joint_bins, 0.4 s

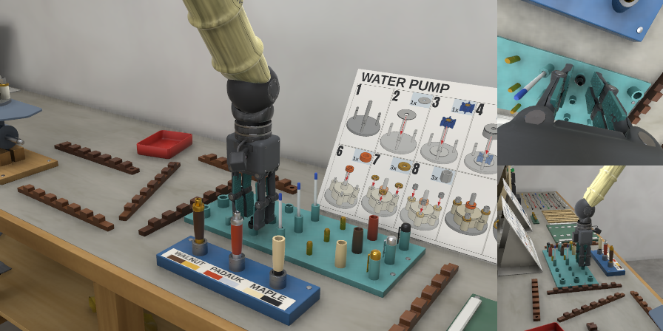R joints 127 2 8 92 -14 -36 4, 813 -174 55, 0 0 -100, -17 98 0, 34. Torso joints 647. Base. Camera 185 -852 509, 63 69 -37, 74 -67 0

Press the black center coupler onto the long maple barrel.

124 129 129 126 127 129 128 76 128 128 128 128
